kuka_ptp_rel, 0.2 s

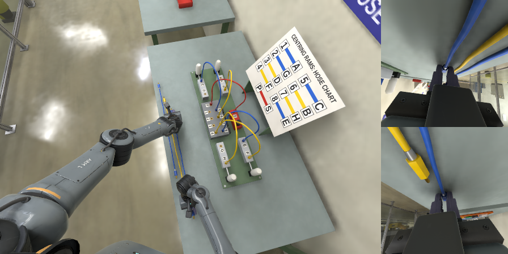R joints -8 -7 -36 68 -25 -103 34, 131 -20 20, -51 -30 -81, 51 -86 0, 14. L joints 44 11 -98 31 -6 -40 -57, 618 260 19, 61 35 -71, -50 87 0, 14. Torso joints 645. Base. Camera 213 16 952, 35 11 -93, 29 -96 0

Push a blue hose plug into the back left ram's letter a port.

R: PTP_REL {A1 -2.16, A2 2.04, A3 -1.11, A4 5.90, A5 -0.54, A6 0.53, A7 0.86}
R: GRIP(0.0)
L: PTP_REL {A1 1.82, A2 4.74, A3 3.47, A4 8.31, A5 -5.82, A6 -1.76, A7 0.13}
L: GRIP(0.0)
